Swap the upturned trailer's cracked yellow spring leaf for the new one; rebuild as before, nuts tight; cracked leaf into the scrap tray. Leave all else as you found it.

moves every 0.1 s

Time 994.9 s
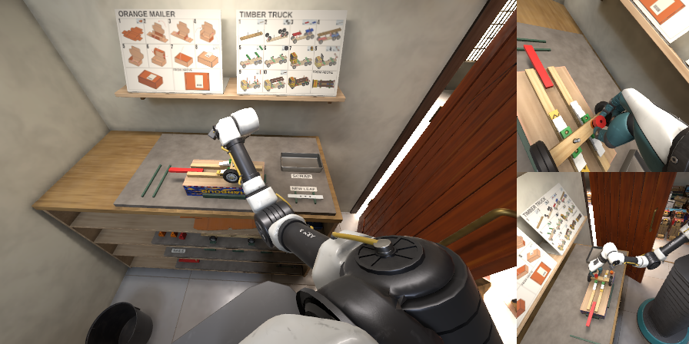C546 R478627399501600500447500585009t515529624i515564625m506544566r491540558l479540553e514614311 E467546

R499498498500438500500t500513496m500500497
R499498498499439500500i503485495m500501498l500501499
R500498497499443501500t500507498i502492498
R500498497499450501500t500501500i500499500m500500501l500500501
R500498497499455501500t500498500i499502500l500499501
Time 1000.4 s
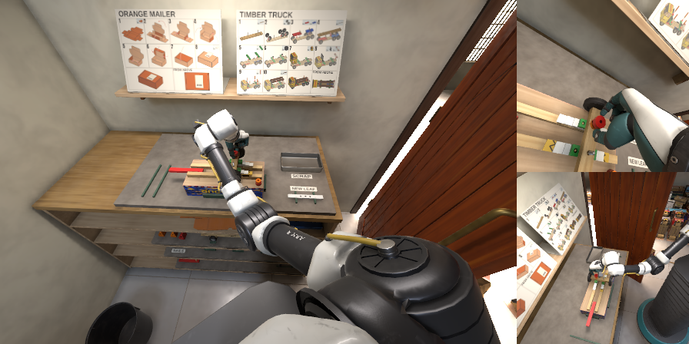C546 R479627399499600500533500594017t515525624i515570625m506544573r490540563l479539558e502611308 E467546

R500498498500559499500t501505500i500496500m500500502r500500503l500500502
R500498498500553499500
R500498498499547499500t500505500i500496500l500500501
R500497498500531499500t500499500i500496500
R500497499500501499500t501503499i500498499
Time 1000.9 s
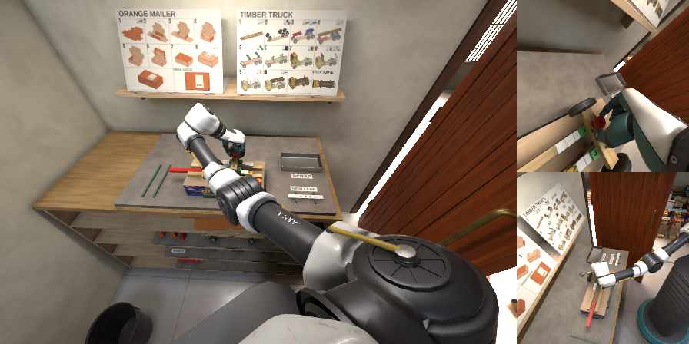C546 R479627399500600500588500548013t514527625i515565625m506544574r490540566l478539560e492593315 E467546

R500498499500474500500t502510498i501493498m500500498r500501499l500500498
R500498498500457500500t502515496i501489496m500500497r500500497l501500497
R501498498500448500500t501509498i501494499m500500497r500500497
R501498499500442500500t499509497i501493498m500500497r500500497l501501497
R500498499500439500500t498510497i501491497m500500497r500500497
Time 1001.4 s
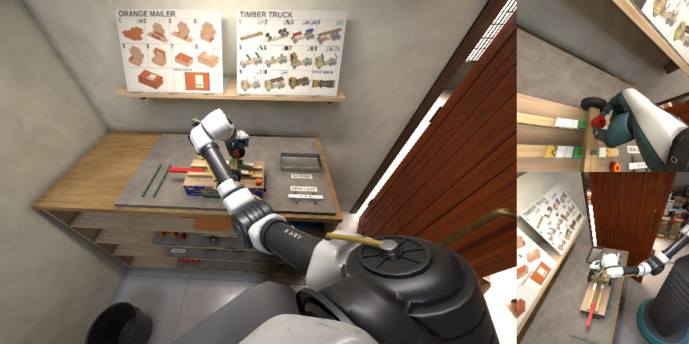C546 R479627399500600500527500596010t516529624i515564625m506544570r490540562l479540556e500609308 E467546

R499498499501438500500t498511497i502489497m500500497l501501498
R499498499501439500500t498513496i502487496m500500497r500500497l500500498
R499498499500438500500m500500497l500500498
R499498498500438500500t499514496i502486496m500500497r500501497l500500498
R499497498499439501500m500500497l500501498
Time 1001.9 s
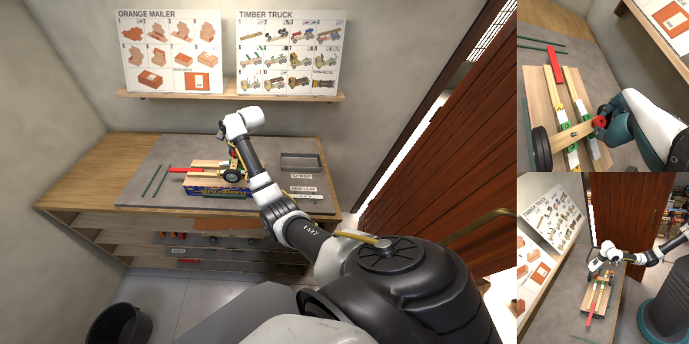C546 R478627399501600501439500579009t515530624i515564625m507544566r490540558l479540553e517613313 E467546

R499498498499439501500
R499497498499442501500t500507498i502492498
R499497497499449501500t500501500i500499500m500500501r500500501l500499501
R499497497499455501500t500498500i499502500m500500502
R500497497500473501500t500498500i499502500
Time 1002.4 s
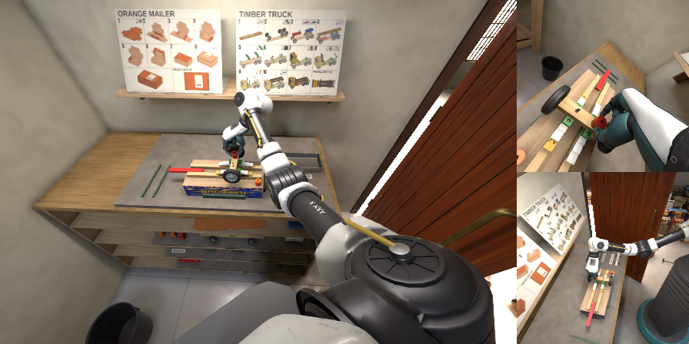C546 R478627398500600500400500493012t515528624i515566625m507544565r490541558l478540553e521596327 E467546

R500497498500504500500i500502500
R500498499500529500500i501500500
R500499498500544500500
R500498498500552500500i500499500
R500499498500558500500t500499500i499500500m500500502r500499502l501500502
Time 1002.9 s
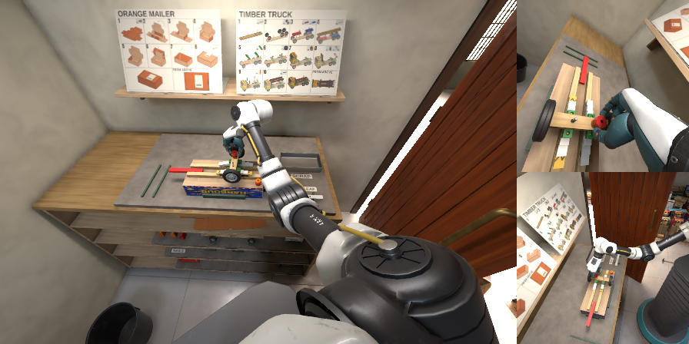C546 R478626398500600500409500541013t515527624i516567625m507544566r490541558l478540553e523607320 E467546

R500498500501560500500
R500499499501561500500m500500501
R500498499500561500500t500499500
R500498499500561500500t500499500i500501500m500500502r500500502l500500502
R499498499500562499500
